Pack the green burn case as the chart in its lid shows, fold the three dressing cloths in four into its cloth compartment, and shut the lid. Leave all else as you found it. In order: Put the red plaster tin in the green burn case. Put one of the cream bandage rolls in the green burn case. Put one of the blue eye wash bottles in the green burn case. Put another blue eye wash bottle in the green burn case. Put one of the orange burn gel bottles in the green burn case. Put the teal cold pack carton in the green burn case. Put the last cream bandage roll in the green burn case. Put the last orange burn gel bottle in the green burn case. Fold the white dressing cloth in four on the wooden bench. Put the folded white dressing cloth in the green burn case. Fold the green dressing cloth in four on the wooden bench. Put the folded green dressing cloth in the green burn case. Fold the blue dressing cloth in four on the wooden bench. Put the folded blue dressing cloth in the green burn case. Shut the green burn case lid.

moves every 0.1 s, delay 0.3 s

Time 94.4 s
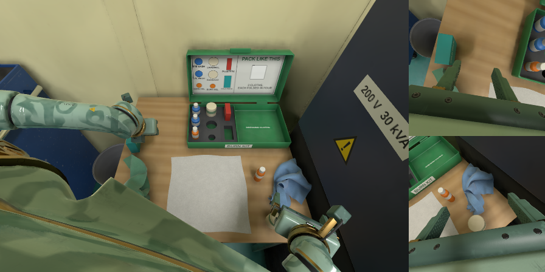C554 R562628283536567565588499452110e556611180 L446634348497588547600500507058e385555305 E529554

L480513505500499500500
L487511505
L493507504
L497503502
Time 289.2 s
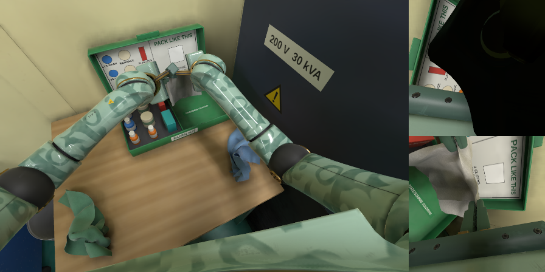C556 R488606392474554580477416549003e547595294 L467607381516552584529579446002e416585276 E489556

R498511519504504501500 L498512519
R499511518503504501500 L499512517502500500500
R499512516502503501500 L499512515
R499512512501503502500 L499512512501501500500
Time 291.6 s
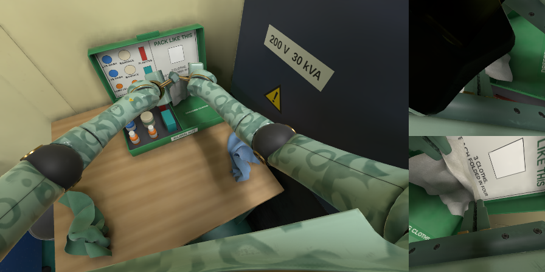C556 R487624407480551584497414551003e537585301 L466624396519550585529579447002e430579284 E489556

R500499498499500499500 L501500499499500500500
R502501496499499497500 L502501496497500499500
R503502493497498495500 L504502493494501499500
R505504490496498493500 L505504488491501499500
R506505486494497491500 L508506485489502498500
R507507484493497489500 L509509481487502498500
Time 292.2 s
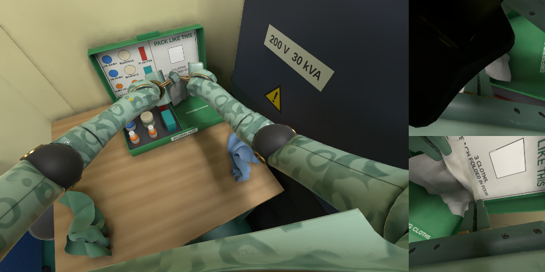C556 R488624406480552583495415552003e538585301 L466625396519551584530578445002e430579284 E489556

R508508483492497489500 L510509480486502498500
R509510481490497490500 L510511479486502498500
R510511481490498492500 L510512480488502499500
R509513481489499493500 L509514480489502499500
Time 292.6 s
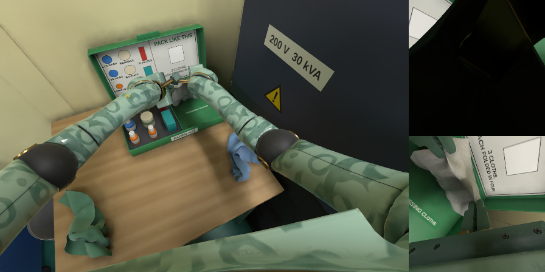C556 R490627400485562577481421559003e540589298 L469628389523564573530567432002e427578284 E489556

R509514481489499494500 L509514481490502499500
R508513482489499495500 L509513482491501498500
R509513482488500495500 L509512482492499499500
R508512482488501496500 L508511484494498499500
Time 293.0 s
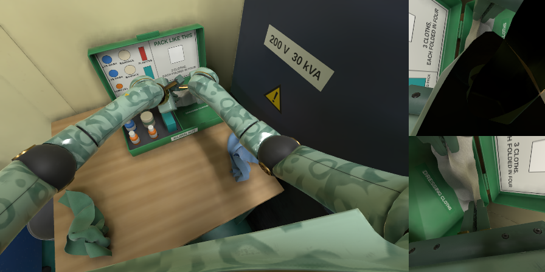C556 R494632393491574567471434569003e541591296 L473633381526575561529554421002e427579284 E489556

R508511483487502497500 L507510485494497499500
R507510484487502497500 L506509486495496499500
R507509485487502498500 L506508486495495500500
R507510485487503498500 L506508487495495500500
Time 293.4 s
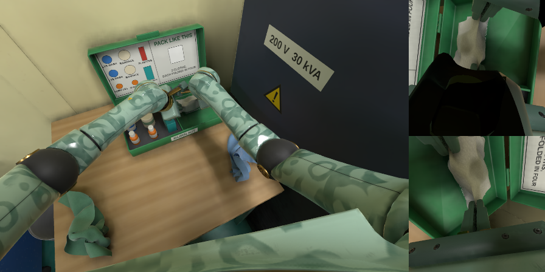C556 R497637386495583556467446578003e540592295 L476638375526580554531546417002e428581283 E489556

R507509487488503498500 L506508487496496499500
R506507488490502498500 L506507489496496499500
R505505490492502498500 L504505491497497500500
R503503493494501499500 L503503493498498500500
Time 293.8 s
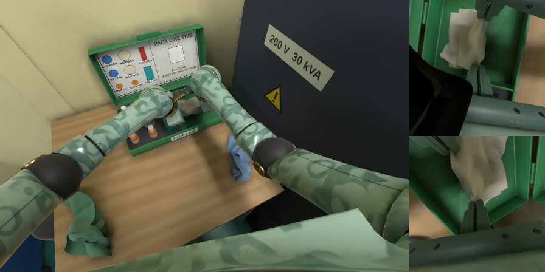C556 R501642379500593537469464588003e537589296 L479642368523584549537538416002e429584281 E489556

R502502496 L502502496499499500500
R500500498498500500500
hold
hold
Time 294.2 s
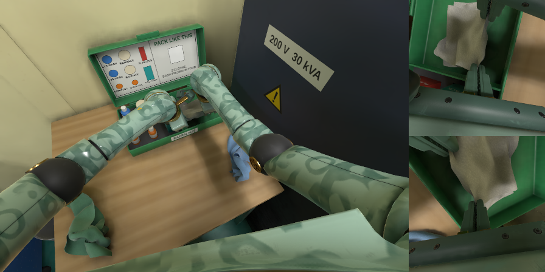C556 R502644376502596528471474592003e536588297 L481644365522586547541535416002e429585280 E489556

hold
R499498502502500500500 L499498501501501500500
R498496504505499500500 L498496504
R496494508508499501500 L496494508503503500500
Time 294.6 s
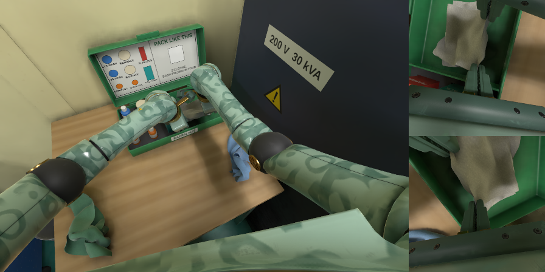C556 R503644375502597526471476592003e535588297 L481645365522586546541535416002e430585280 E489556

R495492511511498502500 L495492511504504500500
R494490515513497502500 L493489514505505501500
R492488517515497502500 L492487517506506501500
R491486517514496502500 L491487517506505500500
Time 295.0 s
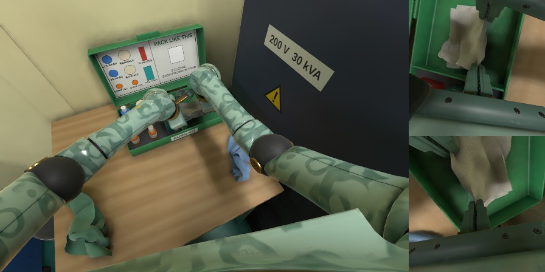C556 R501643378501594534470468590003e536589297 L480643367523585548538537415002e429584280 E489556

R491485516513495501500 L492486516506503499500
R493483516510495499500 L492483514504501497500
R494482515507494497500 L494482513503499495500
R494481514505493496500 L494481512502497494500
